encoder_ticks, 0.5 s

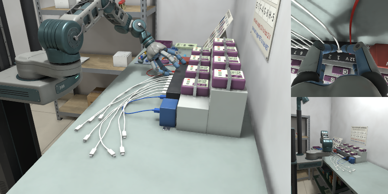R joints 13 -94 61 71 59 35 -1, 532 351 854, 68 -19 -71, 60 69 39, 84, tips 0 -22 156, 20 0 157, 0 81 158, -87 0 158. Torso joints 575. Base. Camera 742 -795 1276, -26 86 -44, 96 28 -1
2197,976,2746,2861,2723,2448,2039,84,0,-22,156,20,0,157,0,81,158,-87,0,158,575,0,0,2048

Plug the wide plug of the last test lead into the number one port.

2189,994,2752,2854,2720,2455,2030,75,0,-10,151,9,0,151,0,86,157,-87,0,158,575,0,0,2048
